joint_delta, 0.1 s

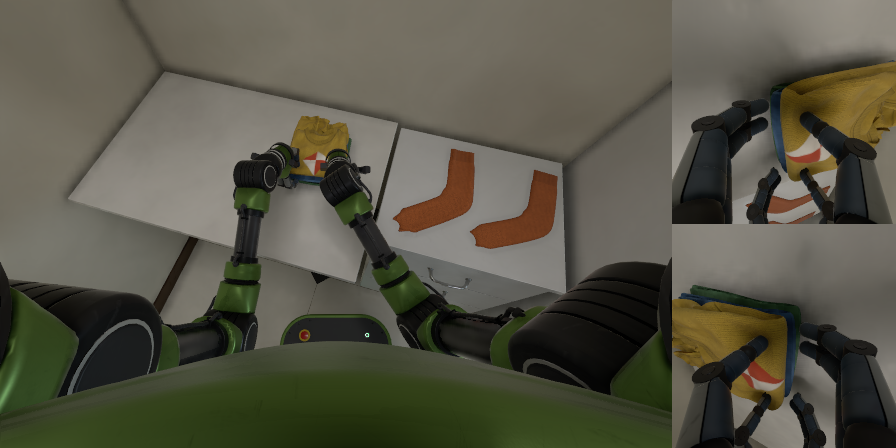R joints -31 4 103 -31 -53 -143, 571 0 841, 36 5 -93, -93 -1 -36, 34, tips 0 -26 146, 12 25 147, -12 24 147. L joints -6 0 108 16 -49 165, 587 125 841, 33 -15 -93, 89 -28 36, 34, tips 0 26 145, 12 -24 147, -12 -25 147. Torso joints 590. Base. Camera 92 0 1572, 40 0 -91, 0 -100 0

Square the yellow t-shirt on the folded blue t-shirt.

R500499498499503502501i500499500m500500500 L500499498501503499499t500500500i500500500m500500500 B500500500
